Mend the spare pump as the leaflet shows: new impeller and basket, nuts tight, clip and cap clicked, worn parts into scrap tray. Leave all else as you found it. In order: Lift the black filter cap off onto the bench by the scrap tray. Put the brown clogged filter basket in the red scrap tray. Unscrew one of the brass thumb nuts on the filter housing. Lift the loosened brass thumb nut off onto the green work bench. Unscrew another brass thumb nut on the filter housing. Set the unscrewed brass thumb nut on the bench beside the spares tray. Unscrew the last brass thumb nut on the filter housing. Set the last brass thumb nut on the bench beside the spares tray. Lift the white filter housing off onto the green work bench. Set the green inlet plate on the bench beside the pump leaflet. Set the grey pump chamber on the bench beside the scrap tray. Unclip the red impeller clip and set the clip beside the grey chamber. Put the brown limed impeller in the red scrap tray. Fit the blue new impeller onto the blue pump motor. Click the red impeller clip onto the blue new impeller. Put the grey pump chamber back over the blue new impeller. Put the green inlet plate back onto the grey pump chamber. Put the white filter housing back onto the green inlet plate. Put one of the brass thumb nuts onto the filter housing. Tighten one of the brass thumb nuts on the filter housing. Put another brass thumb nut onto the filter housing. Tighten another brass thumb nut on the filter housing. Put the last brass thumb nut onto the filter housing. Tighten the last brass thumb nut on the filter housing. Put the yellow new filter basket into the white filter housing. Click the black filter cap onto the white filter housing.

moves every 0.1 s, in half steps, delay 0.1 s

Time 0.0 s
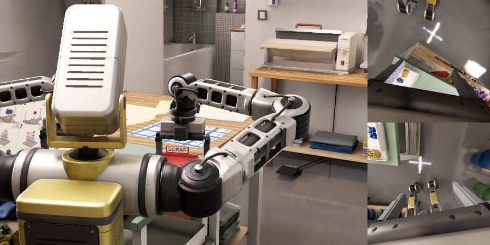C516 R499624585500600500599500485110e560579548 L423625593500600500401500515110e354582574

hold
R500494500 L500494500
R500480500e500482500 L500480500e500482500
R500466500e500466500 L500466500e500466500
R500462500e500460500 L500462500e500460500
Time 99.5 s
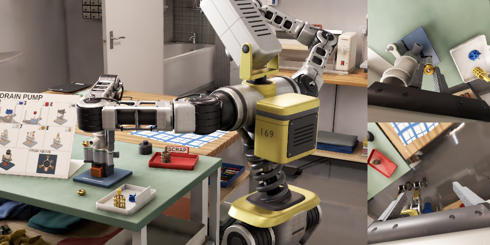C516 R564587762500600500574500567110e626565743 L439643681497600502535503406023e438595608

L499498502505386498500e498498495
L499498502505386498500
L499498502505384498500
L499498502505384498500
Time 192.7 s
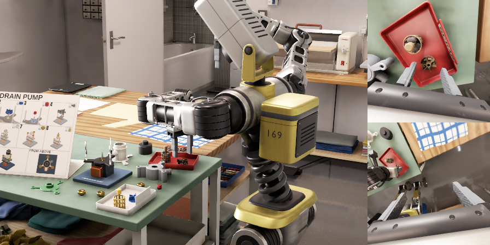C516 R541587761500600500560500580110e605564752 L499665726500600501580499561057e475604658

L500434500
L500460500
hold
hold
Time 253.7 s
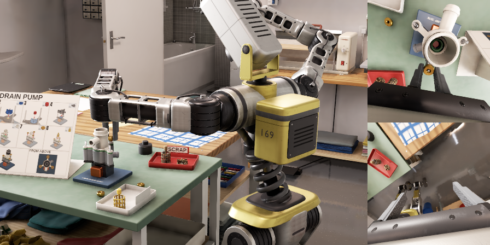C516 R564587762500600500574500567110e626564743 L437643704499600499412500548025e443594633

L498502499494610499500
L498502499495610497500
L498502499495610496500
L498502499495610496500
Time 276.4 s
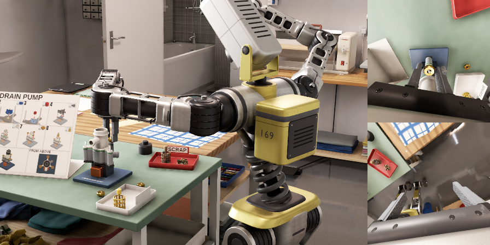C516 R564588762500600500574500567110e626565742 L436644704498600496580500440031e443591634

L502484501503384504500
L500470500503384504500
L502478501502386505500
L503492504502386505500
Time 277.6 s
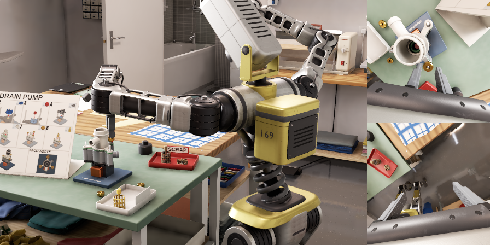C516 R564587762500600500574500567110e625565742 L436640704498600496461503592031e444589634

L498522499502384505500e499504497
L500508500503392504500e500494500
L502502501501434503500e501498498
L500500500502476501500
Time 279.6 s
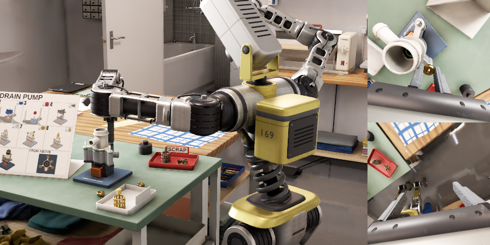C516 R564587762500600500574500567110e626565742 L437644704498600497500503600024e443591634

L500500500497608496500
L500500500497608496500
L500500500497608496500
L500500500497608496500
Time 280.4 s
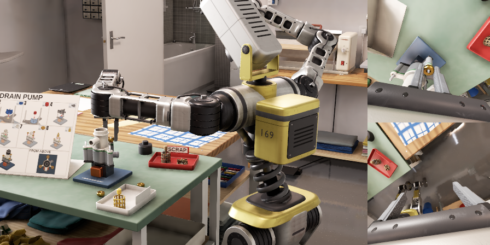C516 R564587762500600500574500567110e626565742 L437644704497600496600502493023e443592634

L500500500496608494500
L498500499496608494500
L498500499496608494500
L498500499496608494500
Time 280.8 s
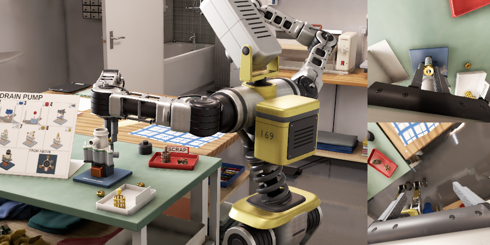C516 R564587762500600500574500567110e625565742 L437644704497600496563499423023e443591634

L498500499496606494500
L497500501495606496500
L497500501495606496500
L497500501495598496500
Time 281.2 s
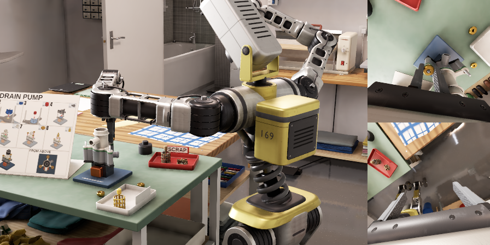C516 R564587762500600500574500567110e625565742 L437644704498600497488497401023e443592633

L497500501495586497500
L497500501496582498500
L499500502496582498500
L499500502496582498500
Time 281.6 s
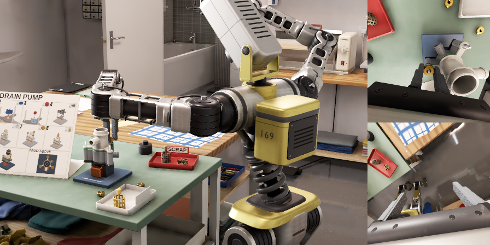C516 R564587762500600500574500567110e625565742 L437644704498600497428496430023e443592634

L499500502496576498500
L499500502498550499500
hold
hold
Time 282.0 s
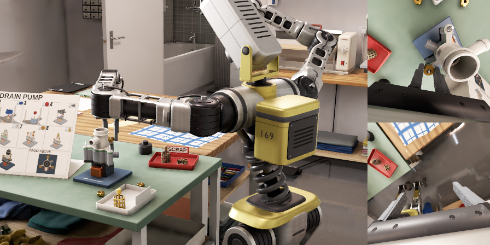C516 R564587762500600500574500567110e625565742 L437644704498600496405497470023e443592634

hold
L500500500499506502510
L500500500499504502508
hold
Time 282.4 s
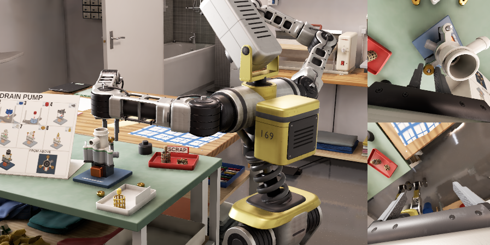C516 R564587762500600500574500567110e625565742 L437644704498600496403497474034e443592634

L500500500500502500500
hold
hold
L498472499
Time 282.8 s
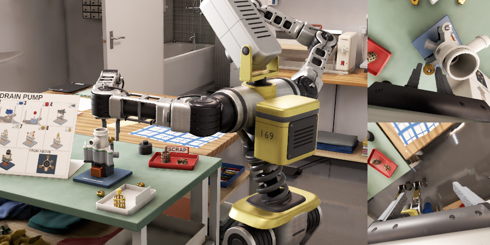C516 R564587762500600500574500567110e625565742 L437644704498600496403497475031e443592634

L498442499
L500422500
L502418496500496500513e505456503
L501430476502474496500e496464480
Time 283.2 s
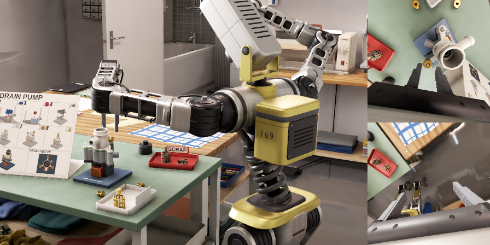C516 R564587762500600500574500567110e625565742 L436633704498600496403497475031e444588635

L499452448503450495500e484482450
L495486420502438496500e476500417
L494508403501436498500
L493520396500438500500
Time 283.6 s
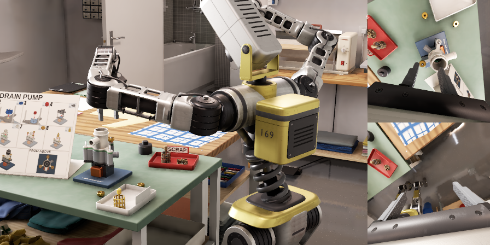C516 R564588762500600500574500567110e626565743 L436623693501600498416500446044e441583624

L494524394500438500500
L494534399500438500500
L494548408500438500500
L494564417499438502500
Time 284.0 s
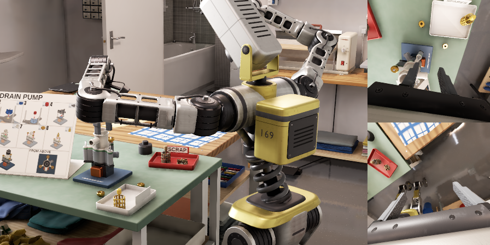C516 R564587762500600500574500567110e626565742 L435628671501600500450500414044e439587601

L496574427499438502500
L497584447500438500500
L497590470500438500500
L498580486499438502500
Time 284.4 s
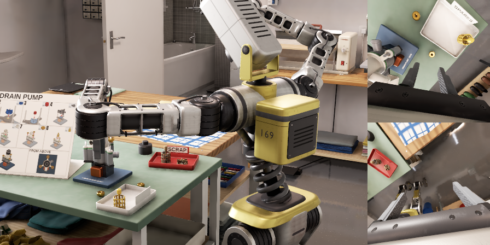C516 R564587762500600500574500567110e626565742 L434644655501600500495500400044e442593584

L499560493499442502500e501508494
L499532497500464500500
L500510500500486500500
hold
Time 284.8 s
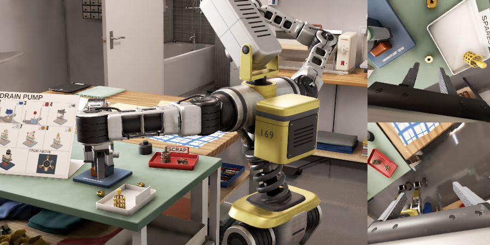C516 R564587762500600500574500567110e626564742 L433657653500600500533500406044e442596582

hold
L501520498
L503544499
L502558501
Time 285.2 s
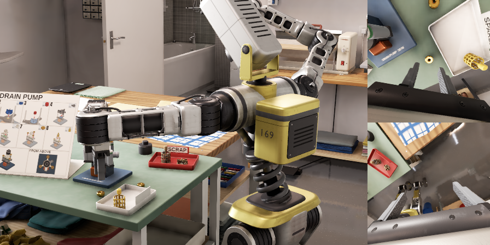C516 R564587762500600500574500567110e626565742 L434659653500600500535500406044e442596582

L500558500
L500548500
L500534500
L500518500
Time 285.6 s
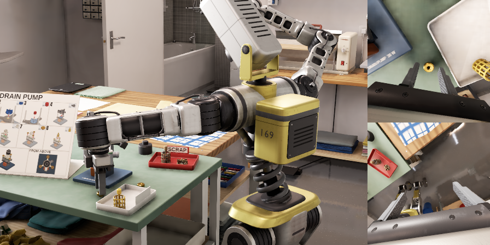C516 R564587762500600500574500567110e626565742 L434671653500600500535499406044e442600584

hold
hold
hold
L500500500500500500460
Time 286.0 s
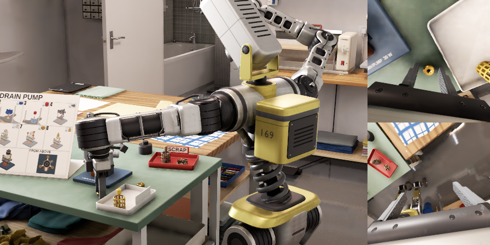C516 R564587762500600500574500567110e626565742 L434673653500600500535500406044e442600584

L500500500500500500460
L500500500500500500471
hold
L500486500
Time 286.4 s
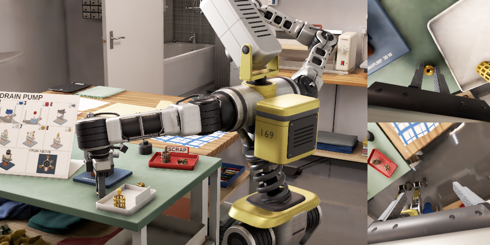C516 R564587762500600500574500567110e626565742 L434673653500600500535500406023e442600584

L500462500
L500440500
L500426500
L500426500500480500500
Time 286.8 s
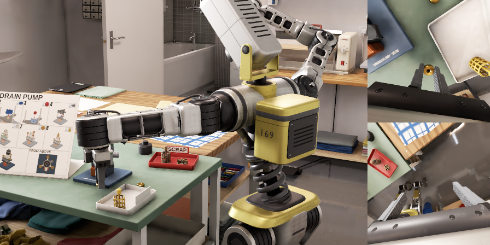C516 R564587762500600500574500567110e626565743 L434666653500600500535500406023e442598583

L501434503500444500500
Re500500500 L502436505500418500500e498478504
L503430508500410500500
L503430517500408500500
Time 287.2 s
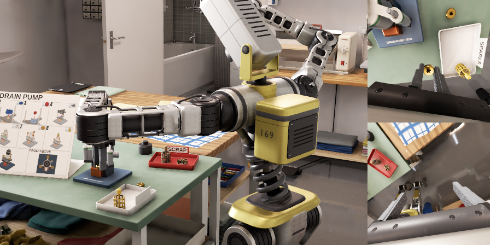C516 R564587762500600500574500567110e626565743 L434649654500600500572500431023e442594582

L504436533500408500500
L508444546500408500500
L510448556500408500500
L509452558500408500500e491472564
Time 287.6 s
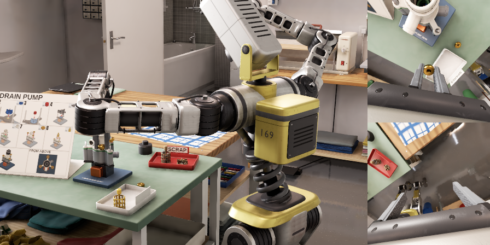C516 R564587762500600500574500567110e626564742 L435635662500600500600500493023e440590589

L510452561500410500500e494468562
L509458558500410500500
L508466555502408501500
L507484544500408500500
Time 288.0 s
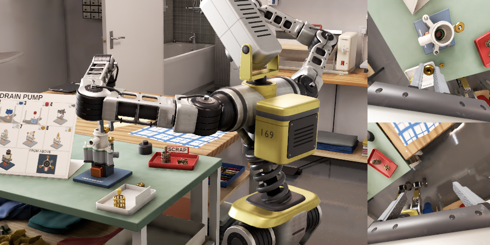C516 R564587762500600500574500567110e626564742 L437625675500600500581500558023e439585602

L507508530500408500500
L505518518500430500500
L501510507500466500500
hold
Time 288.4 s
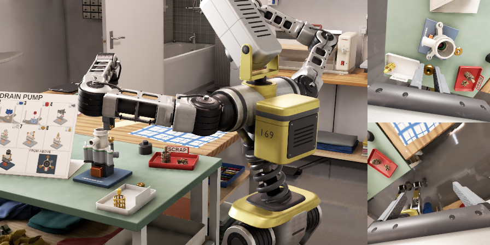C516 R564587762500600500574500567110e626564742 L439626681500600500537500593023e439584609

hold
L500518500
L497536501
L498546499
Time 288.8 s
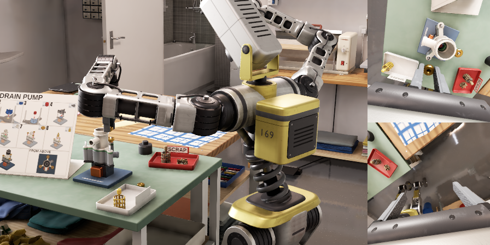C516 R564587762500600500574500567110e626564742 L439629681500600500535500594023e439584610

L500546500
L500538500e499508497
L500528500
L500520500
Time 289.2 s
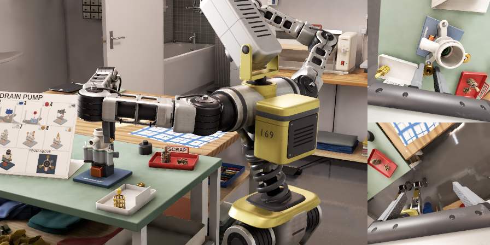C516 R564587762500600500574500567110e626564742 L438638681500600500536500593023e438587609

L500518500
L500518500
L498522499
L498514499
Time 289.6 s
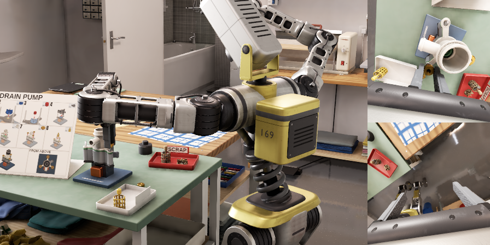C516 R564587762500600500574500567110e626564742 L439642681500600500536500593023e438589609

hold
L497502501499498502500
hold
hold
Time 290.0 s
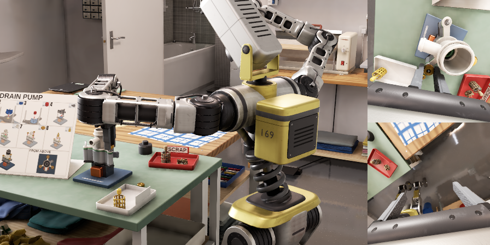C516 R564587762500600500574500567110e626564743 L439643681500600500535500594023e438590609

L497502501503546504500
L497502501505590504500
L497502501504606506500
L497502501503610508500
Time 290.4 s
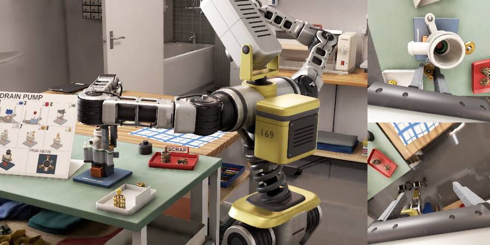C516 R564587762500600500574500567110e626564743 L439643681499600502571500571023e438590608

L497502501501610507500e501494494
L497502501497610505500
L497502501497610505500
L497502501497608505500
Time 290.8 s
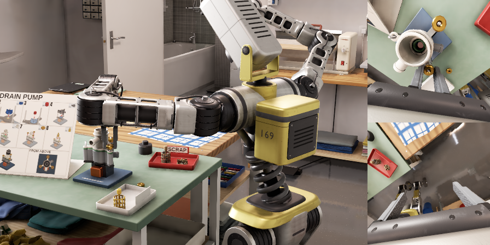C516 R564587762500600500574500567110e625565742 L439643681498600504600502496023e438590607

L497502501496608507500
L497502501498608508500
L497502501498608508500
L497502501499608506500e500498500
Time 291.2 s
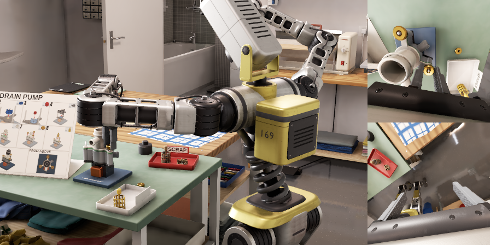C516 R564587762500600500574500567110e625565742 L439643681498600503565503424023e438591607

L497502501499608506500
L497500501499608506500
L497500501499608506500
L497500501497608505500
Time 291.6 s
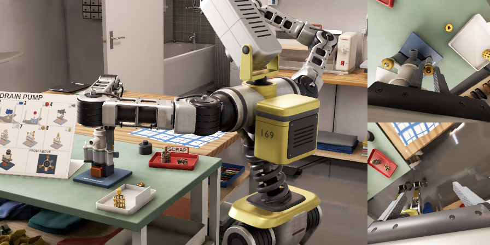C516 R564587762500600500574500567110e626565742 L439643681498600503489503401023e438591607

L497500501497608505500e500498500
L497500501497608505500
L497500501497608505500
L497500501497600505500
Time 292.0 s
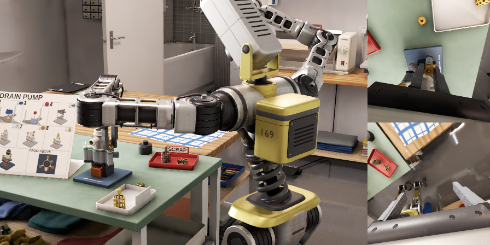C516 R564587762500600500574500567110e626564743 L439643681498600504420500440023e438591607

L497500501498562504500
L497500501498522504510
L497500501498504504508
hold
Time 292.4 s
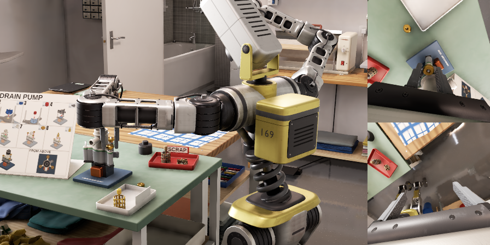C516 R564587762500600500574500567110e626564743 L438643681498600504403499474032e438592606

hold
L500500500500492500500
L500500500501452498500e501490498
L500496500504408497500
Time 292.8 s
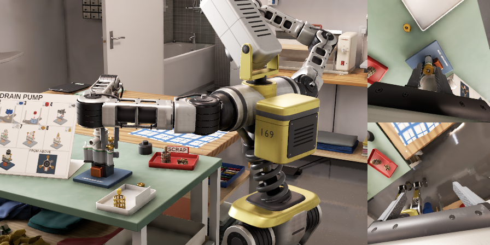C516 R564587762500600500574500567110e626564743 L438643681497600504405498467031e438592607

L500482500504388495500
L500470500503386495500
L500478500503384495500
L502492501504384497500
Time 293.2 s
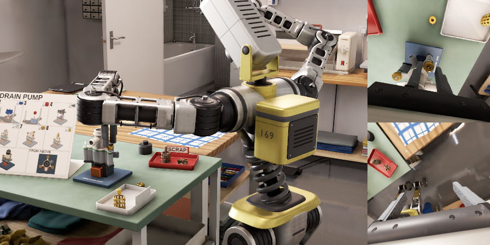C516 R564587762500600500574500567110e625565742 L438639681497600504460502408031e438589607

L501500498504384497500
L502500496504386495500e500496496
L501500498504386495500
L500500500504384495500
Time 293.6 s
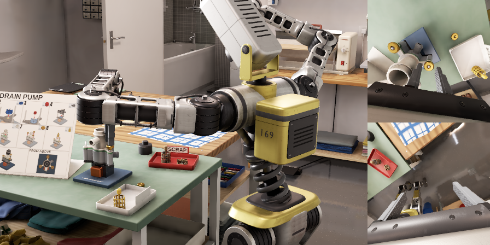C516 R564587762500600500574500567110e626565742 L439639681497600504545505411031e438589606

L499502502503384495500
L498500504502386496500e501492503
L499500502504386497500
L500502500504384497500
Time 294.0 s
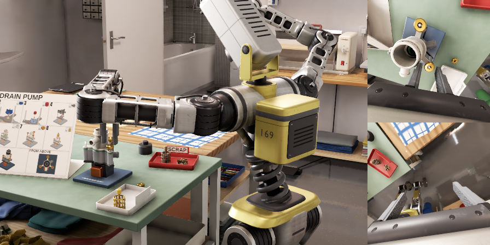C516 R564588762500600500574500567110e626565743 L438639681497600504597504477031e438588607

L500516500504384495500
L500528500504384495500
L500522500503386495500e500502500
L500508500502394496500
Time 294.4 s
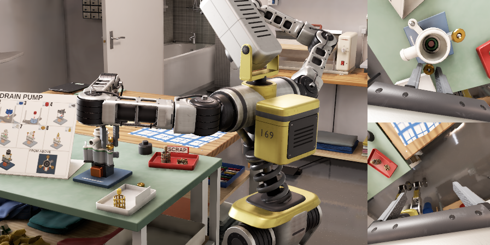C516 R564587762500600500574500567110e626565742 L438643681497600504580500560031e438590607

L500500500503434499500
L500500500502476501500
L500500500500496500500
hold
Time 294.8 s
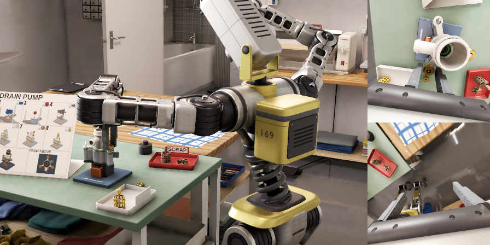C516 R564587762500600500574500567110e626565742 L438643681497600504550498587031e438589607

L500500500500500500469
hold
hold
hold
L500500500500508500500
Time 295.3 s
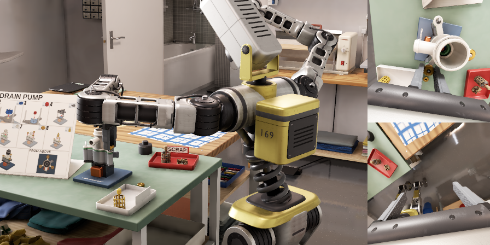C516 R564587762500600500574500567110e626565742 L438643681497600504550498587023e438589607

L500500500497550501500
L500500500496592503500
L500500500496610503500
L498500499496614505500
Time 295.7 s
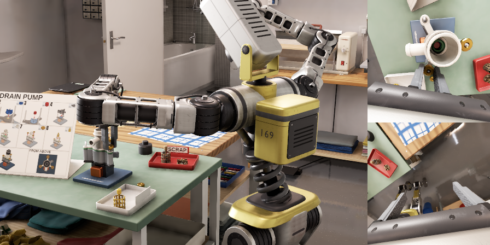C516 R564587762500600500574500567110e626565742 L439643681498600504577500564023e438590607

L498500499497616505500e500498500
L498500499497616505500
L498500499496616507500
L498500499498614508500
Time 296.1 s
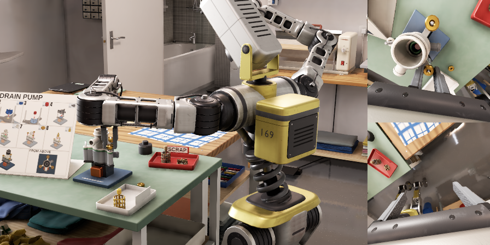C516 R564587762500600500574500567110e626564742 L439643681499600504598502482023e438590607

L496500500498614508500e501494498
L496502500498616508500
L496502500498616508500
L496500500499616506500
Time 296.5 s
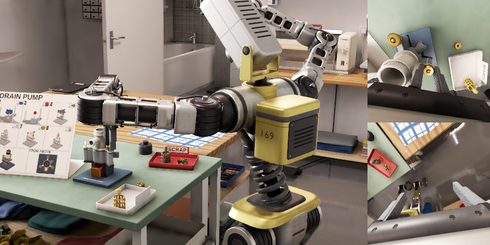C516 R564588762500600500574500567110e625565742 L439643681499600503549503413023e438590607

L496500500499614506500
L495502502499614506500
L495502502499616506500e500496500
L495502502497616505500
